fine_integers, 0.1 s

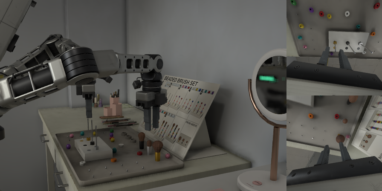R 559 -172 885, 0 0 -100, 84 54 1, 31. L 380 61 890, 1 0 -100, -9 -100 0, 29. Base. Camera 227 -1116 1147, 30 94 -16, 95 -30 0
55858,-17211,88502,15074,27551,97,3101,37953,6089,88980,31352,-1365,88,2915,0,0,0

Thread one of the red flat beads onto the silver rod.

55674,-16356,87977,17267,26231,95,3101,40925,9018,89247,31330,-1939,73,2915,-25,2,-3
